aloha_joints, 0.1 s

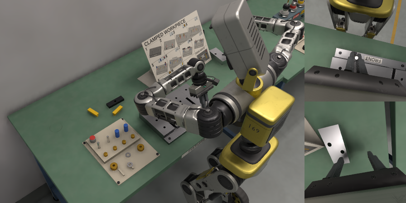R joints 102 82 -111 95 -89 81 22, 390 -472 52, 0 0 -100, -17 -98 0, 73. L joints 74 12 -82 115 102 -97 -80, 216 -10 83, -42 3 -91, 8 100 0, 9. Torso joints 408. Base. Camera -303 875 1185, 48 -48 -74, -71 -71 1
[1.286, 0.214, -1.423, 2.005, 1.785, -1.701, -1.398, 0.08, 1.784, 1.435, -1.945, 1.659, -1.552, 1.409, 0.392, 0.66, 0.408, 0.000, 0.000, 0.000]

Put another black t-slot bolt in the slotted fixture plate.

[1.282, 0.217, -1.427, 1.992, 1.779, -1.702, -1.414, 0.00, 1.784, 1.435, -1.945, 1.659, -1.553, 1.409, 0.392, 0.66, 0.408, 0.000, 0.000, 0.000]
